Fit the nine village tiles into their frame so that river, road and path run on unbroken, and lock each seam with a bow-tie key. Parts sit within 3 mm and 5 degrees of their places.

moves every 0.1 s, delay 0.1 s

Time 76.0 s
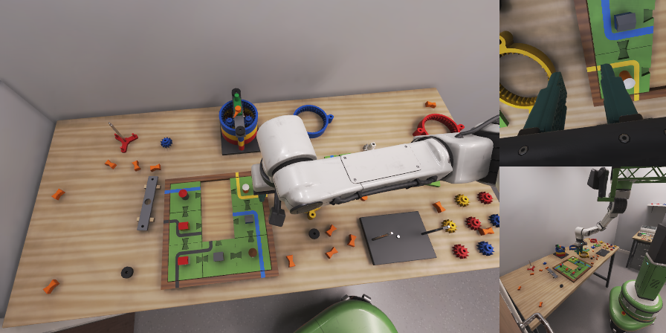C566 R516641298500600500401500489039e599583294 E470565

R554500533e536501462
R555500530e533498464
R556499527e529498463
R558499524e524500462
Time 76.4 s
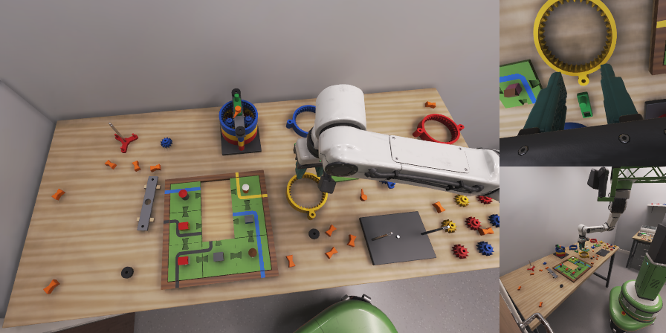C566 R539641312500600500401500488039e616583278 E470565

R556502520e519501464
R550507516e512504467
R537511511e504508474
R521516506e500507484
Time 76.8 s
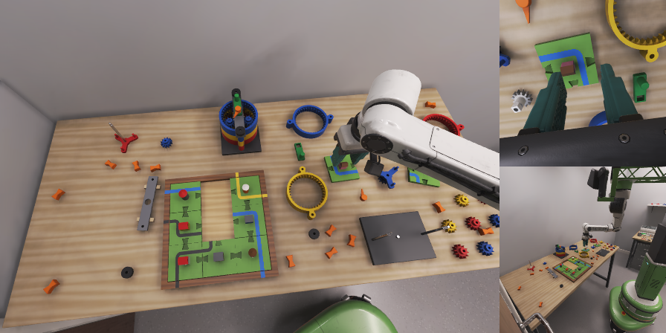C566 R562643320500600500401500488039e624583262 E470565

R509514502
hold
R500501500
hold
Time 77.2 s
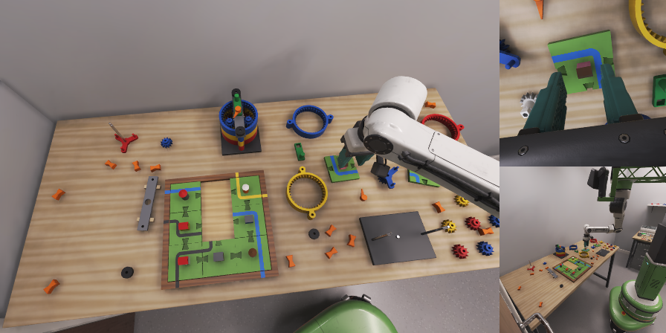C566 R566647321500600500401500488039e624585258 E470565

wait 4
R499500499
hold
hold
hold
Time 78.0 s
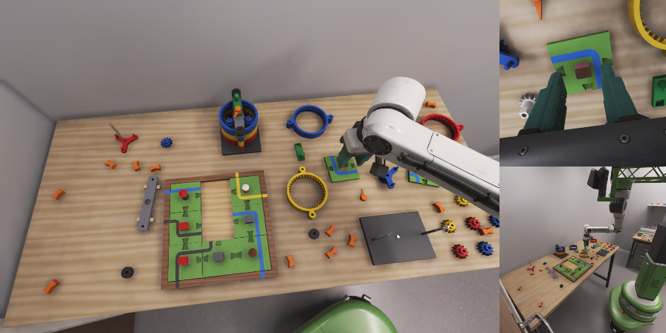C566 R566647321500600500401500488039e624585258 E470565

R500506504500498501500
R500514507500497501500
R500523506
R499526502
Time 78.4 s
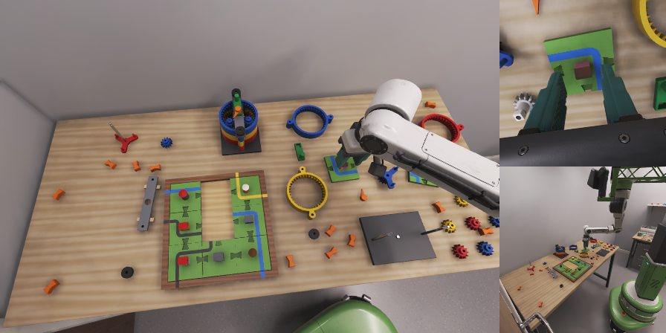C566 R566652323500600500401500485039e623586259 E470565

R499521500
R500513500500500500473
hold
R500501500
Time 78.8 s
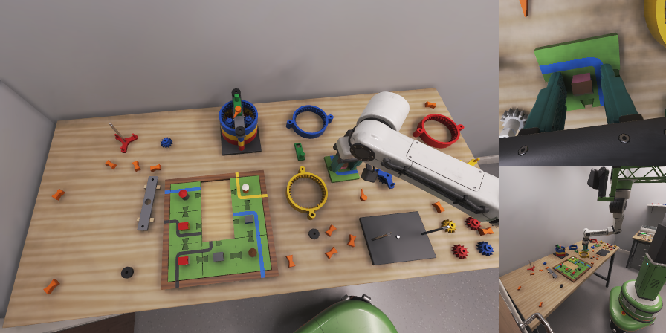C566 R566659323500600500401500485039e621589259 E470565

hold
hold
R500501500500500500500
hold
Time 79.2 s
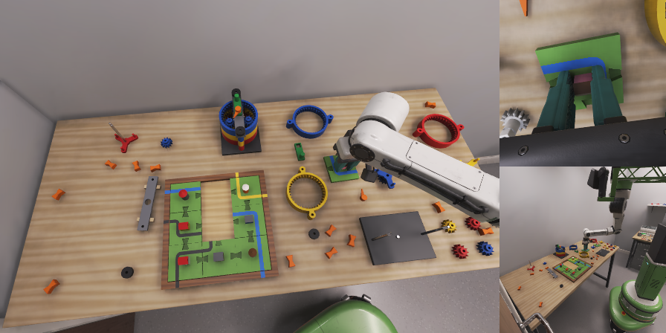C566 R566659323500600500401500485018e620589259 E470565

hold
R499499500
R499491500500500500493
R499481500500499500500e506493503
R498471500500497500500e508489507
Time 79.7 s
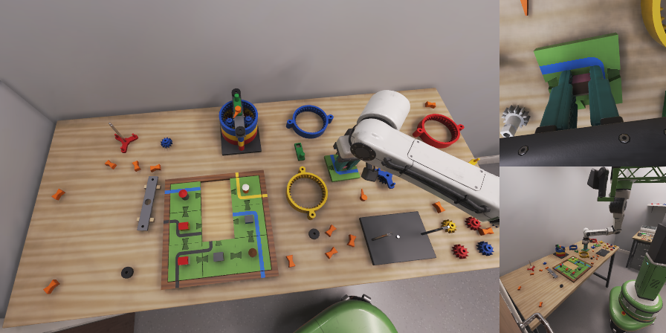C566 R565657323500600500401500485018e621588259 E470565

R493466501500493500500e507488512
R483471503500484500500e503487521
R473479504500475500504e493495524
R467487504500470500500e486502524
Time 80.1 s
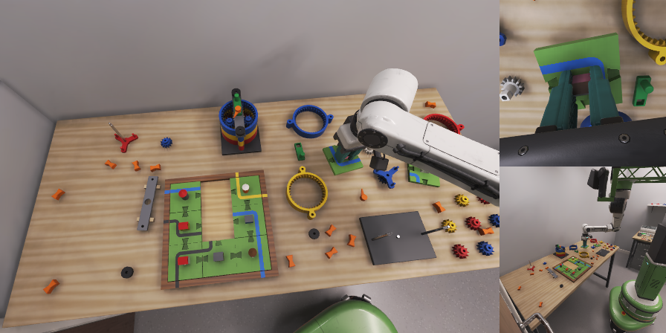C566 R560644324500600500405500468018e623583264 E470565

R465492503500468500500e486499528
R464496502500467500500
R464498501500466500500e483498527
R465499500500466500500e480503522
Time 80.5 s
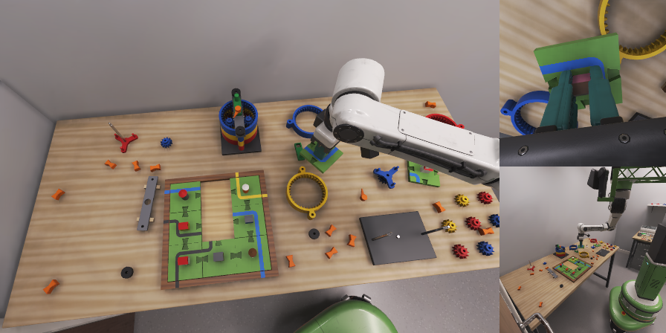C566 R545641325500600500432500427018e617582276 E470565

R465500498500466500500e481499524
R465500497500466500500e480501522
R466499496500466500500e478504518
R466499494500466501500
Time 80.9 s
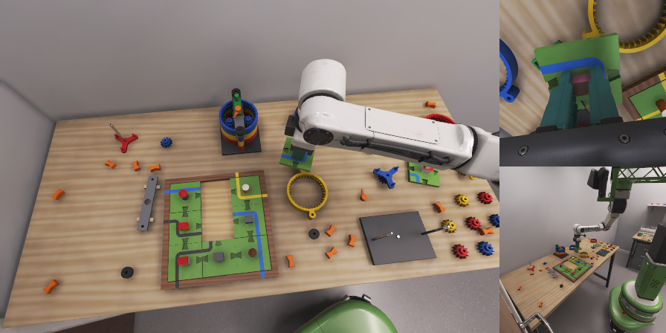C566 R530641324500600500477500403018e608582287 E470565

R466500493500466501500
R466500492500465500500e475501517
R466499491501465500500e474503515
R466500489501466500500e475498517
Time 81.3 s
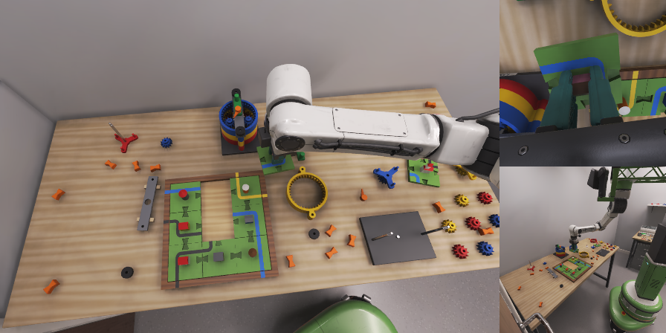C566 R515641321500600500529500404018e598582295 E470565

R467500489500466500500e474502513
R467499488500466501500e473502512
R468499486500466501500e474498514
R469500485500466500500e472502509
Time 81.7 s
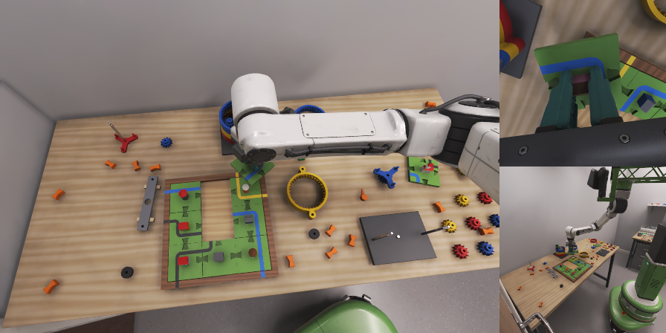C566 R500641316500600500572500431018e587582302 E470565

R468500484500466500500e471501508
R469501482500467500500e471497510
R470504482500467500500e471503505
R472508482500469500500e473505502
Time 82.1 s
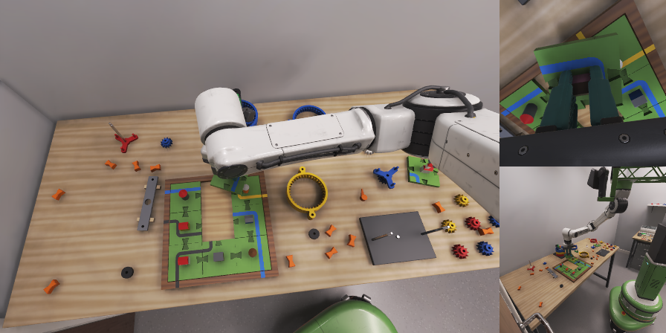C566 R487642309500600500597500475018e574582306 E470565

R475510483500473501500e476500504
R483512488500481501500e484500502
R492513493500490500500e491507495
R497508497500496500500e497508494
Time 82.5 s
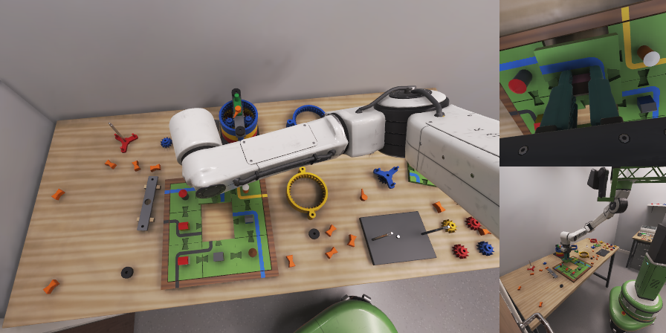C566 R478647303500600500600500509018e564583307 E470565

R499503499
R500500500
hold
R501500500
R501507501
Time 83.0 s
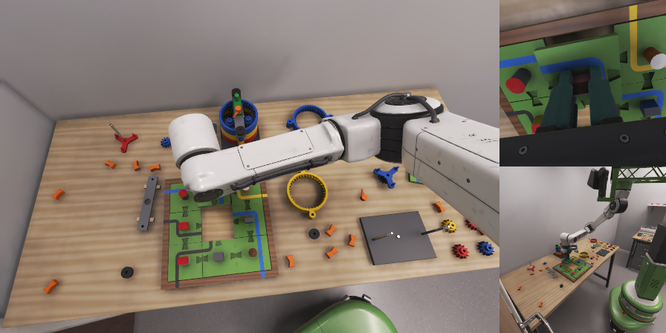C566 R477648302500600500599500511018e563585306 E470565

R501514501
R500515501
R500513500
R501511500
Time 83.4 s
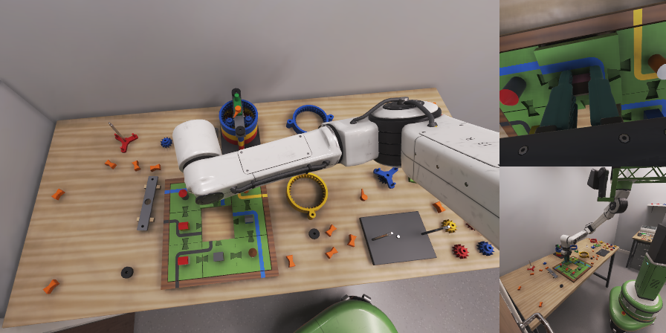C566 R477653302500600500599500511018e563586305 E470565

R501509500
R500504500
hold
hold
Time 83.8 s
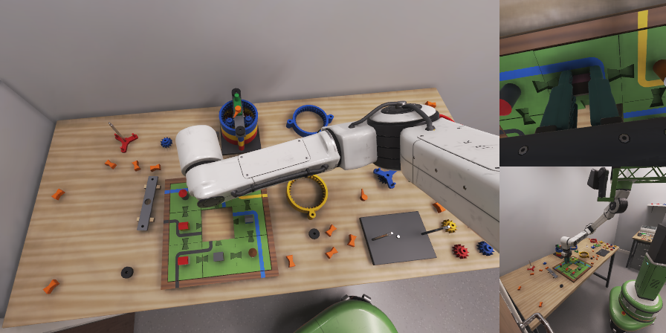C566 R478657302500600500599500511018e563587304 E470565

hold
R500500500500501500514
hold
R500500500500500500500
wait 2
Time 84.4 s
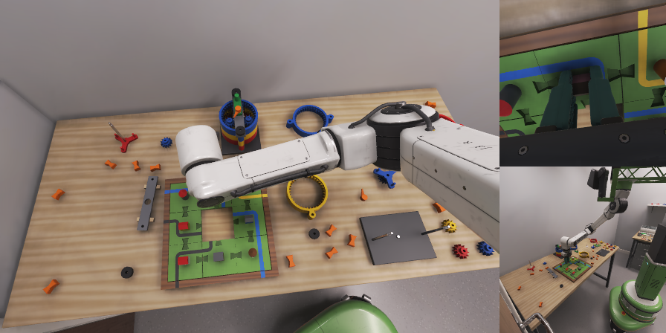C566 R478657302500600500599500511022e563587304 E470565

hold
R500494500
R500484500
R502473500500501500500
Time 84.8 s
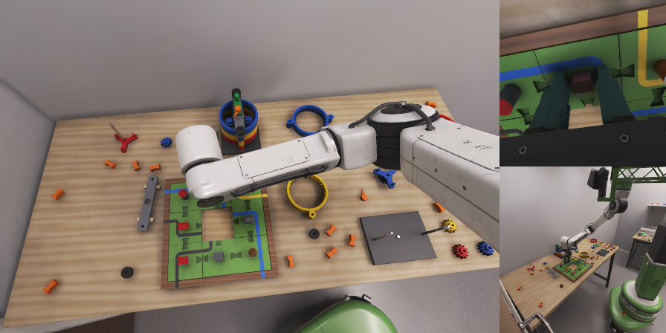C566 R478656302500600500599500511032e563587304 E470565

R504466500500504500503
R511469501500511500500
R522479503500522500500
R530489504500530500500
